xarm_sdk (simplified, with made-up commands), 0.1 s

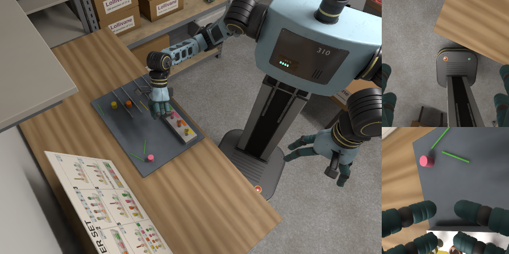R 376 -385 108, 51 25 -82, -52 -68 -53, 15, tips 19 -15 109, 19 16 109, -19 15 109, -19 -15 109. L 434 126 371, 0 0 -100, 0 -100 0, 112, tips 19 66 131, 19 -66 131, -19 -66 131, -19 66 131. Base. Camera 830 -38 965, -48 -22 -85, -48 88 4
right.set_servo_cartesian([376.3, -384.8, 108.1, -147.4, -12.4, -45.1])
right.set_gripper_position(112)
right.move_thumb(18.6, -15.3, 108.5)
right.move_index(18.6, 15.6, 109.3)
right.move_middle(-18.6, 15.3, 109.0)
right.move_ring(-18.6, -15.4, 108.7)
left.set_servo_cartesian([433.9, 126.3, 370.5, -180.0, 0.1, 0.0])
left.set_gripper_position(850)
left.move_thumb(18.6, 66.1, 131.0)
left.move_index(18.6, -66.1, 131.0)
left.move_middle(-18.6, -66.1, 131.0)
left.move_ring(-18.6, 66.2, 131.0)
base.move(0.0, 0.0, 0.0)

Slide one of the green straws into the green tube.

right.set_servo_cartesian([388.8, -397.7, 98.2, -162.4, -16.3, -22.2])
right.set_gripper_position(113)
right.move_thumb(18.6, -15.4, 108.5)
right.move_index(18.6, 15.7, 109.2)
right.move_middle(-18.6, 14.9, 108.6)
right.move_ring(-18.6, -15.4, 108.6)
left.set_servo_cartesian([433.9, 126.2, 370.4, -180.0, 0.1, 0.0])
